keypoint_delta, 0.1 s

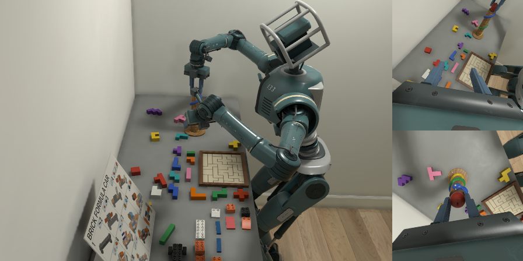R 30 909 1950, 0 100 0, 89 0 -46, 33. L 23 829 1478, -23 71 67, 94 0 33, 62. Base. Camera 1135, 2 50 87, 100 -3 0

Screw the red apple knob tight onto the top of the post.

R500499501504500499495500501 L500500500 B500500500
